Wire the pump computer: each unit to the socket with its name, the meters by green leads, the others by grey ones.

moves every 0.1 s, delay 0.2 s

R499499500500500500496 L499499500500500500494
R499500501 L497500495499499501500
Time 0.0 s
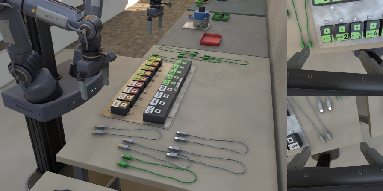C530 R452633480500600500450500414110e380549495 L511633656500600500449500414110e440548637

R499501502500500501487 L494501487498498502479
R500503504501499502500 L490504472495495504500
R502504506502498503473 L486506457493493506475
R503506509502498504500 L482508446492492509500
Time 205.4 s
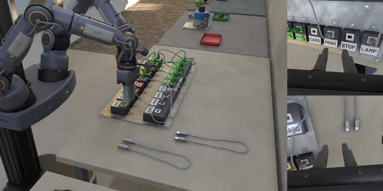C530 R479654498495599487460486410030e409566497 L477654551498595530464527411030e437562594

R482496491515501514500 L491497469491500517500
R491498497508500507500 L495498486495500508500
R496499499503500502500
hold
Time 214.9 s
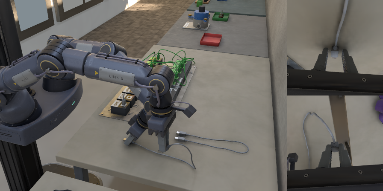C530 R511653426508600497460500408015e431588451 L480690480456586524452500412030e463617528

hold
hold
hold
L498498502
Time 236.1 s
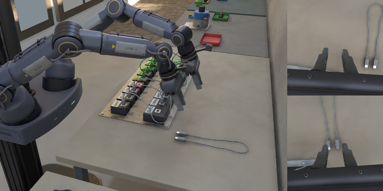C530 R532653484537592488470500405030e435582475 L555652524538592490475500403030e468583572

hold
R500506499
R501515498
R503530497
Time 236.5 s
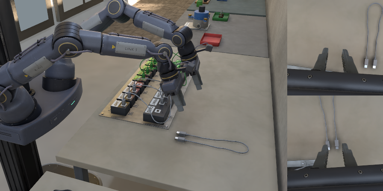C530 R532653484537592489470500405030e435582475 L555653524538592490475500403030e468583571

R505540497
R506546496500500499500
R506544496
R504535497
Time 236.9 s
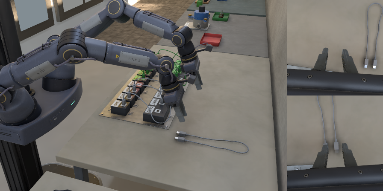C530 R534667483536592488470500405030e438588475 L555653524538592490475500403030e468583571

R502522499
R500509499
hold
hold
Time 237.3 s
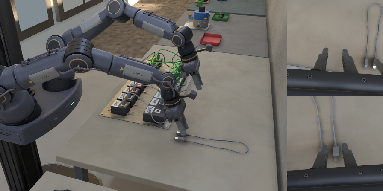C530 R536680482537592489470500405030e442596475 L555653524538592490475500403030e468583572

R499499500
R498501500
R495507501501500504500
R492513502502500508500
R492518503503500509500
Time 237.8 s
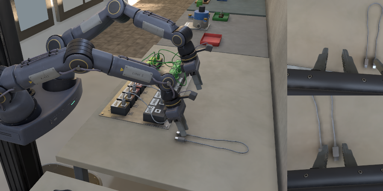C530 R536681482537592489470500405030e442596475 L555652524538592490475500403030e468583572

R493520503503500508500
R495515502
R497510500
R499504499
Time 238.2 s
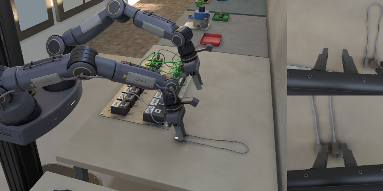C530 R533687483526596492470500405030e445604475 L555653524538592490475500403030e468583572

R499502499500500500470
R499500500
hold
hold
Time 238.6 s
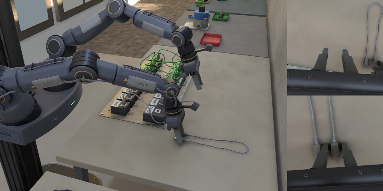C530 R533691483525596492470500405030e446606475 L555652524538592490475500403030e468583572

hold
hold
R498498500
R493492500
R487484501500501500500
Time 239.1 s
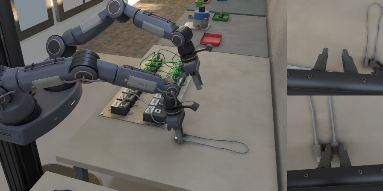C530 R533691483525596492470500405015e446606476 L555653524538592490475500403030e468583572

R473480502500506500500
R459482503500514500500
R443489504500523500500
R433495504500530500500e475454513
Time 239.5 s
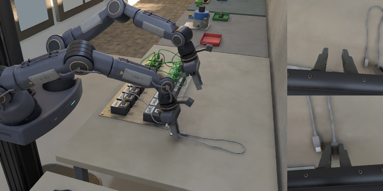C530 R526685483525596491465500406015e443597474 L555653524538592490475500403030e468583572

R431500504500532501500
R436503504500529501500
R452510503500520501500
R467516502500511501500
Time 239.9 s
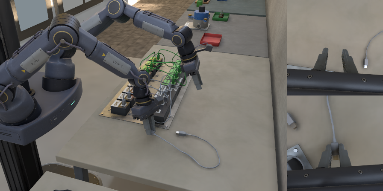C530 R500683485520596482430500428015e432577479 L555652524538592490475500403030e468583572

R481517501
R488514501500501500512
R493508501
hold
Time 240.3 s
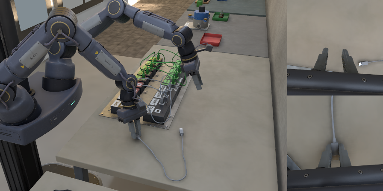C530 R487689485516596479421500439015e428573485 L555653524538592490475500403030e468583571

hold
hold
hold
R499500499502500501500
R499500498507500505500
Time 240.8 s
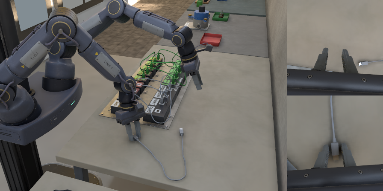C530 R486691485516596479421500439027e429573486 L555653524538592490475500403030e468583571

R500500497514500511500
R502500497522500516500
R501499497528500521500
R500498499531500522500
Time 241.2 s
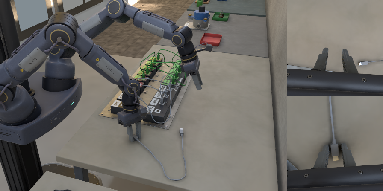C530 R486691485508599488421499439027e430575477 L555652524538592490475500403030e468583571

R499496501531500522500
R498496502531500522500
R498496502530500522500
R497498501525500519500
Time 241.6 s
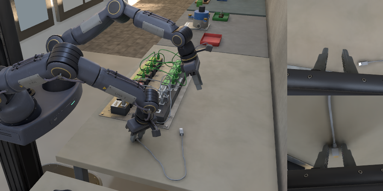C530 R487690485474591534421500439027e435592455 L555652524538592490475500403030e468583572

R497499502520500515500
R498499502511499509500
hold
hold
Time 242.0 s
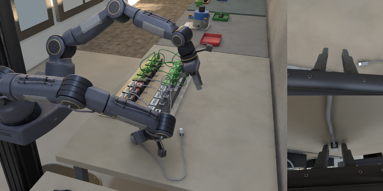C530 R487689485455566560421501439027e441616451 L555653524538592490475500403030e468583572

R498500501500500500500
hold
R497500503500501500500
R496500504500501500473
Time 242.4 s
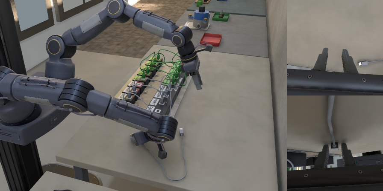C530 R487689485453564560421500439027e442620452 L555652524538592490475500403030e468583572

R496500503
hold
hold
hold
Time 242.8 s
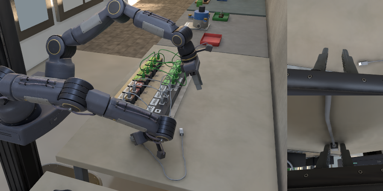C530 R486690486453564561421500439016e442619451 L555652524538592490475500403030e468583572

hold
R499498500
R499491497499501499500
R499481491497503498500
R498470478494506497500
R498464465491509496500
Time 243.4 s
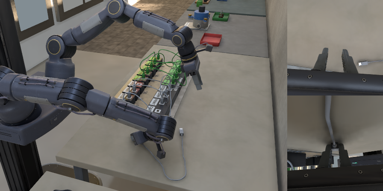C530 R486689486454565561420500440015e441618451 L555653524538592490475500403030e468583572

R498464450489512494500
R497471441488513493500
R497476435487513493500
R497479437488513494500e476480482
